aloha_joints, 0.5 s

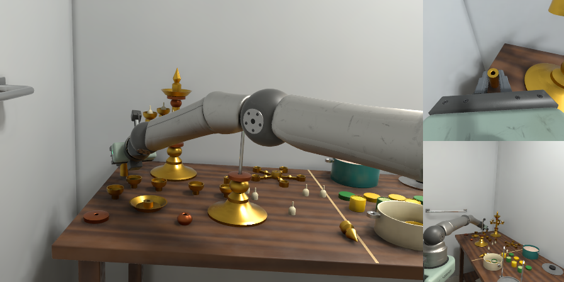R joints -4 82 -2 31 -59 18 -110, 954 -9 50, 83 -23 -50, -27 -96 0, 22. Torso joints 480. Base. Camera -4 566 376, 71 -67 -23, -68 -73 5
[-0.069, 1.433, -0.043, 0.532, -1.026, 0.311, -1.924, 0.20, 0.480, 0.000, 0.000, 0.000]

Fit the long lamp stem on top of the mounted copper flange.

[-0.302, 1.119, -0.341, 1.022, -1.059, 0.471, -1.453, 0.01, 0.481, 0.000, 0.000, 0.000]
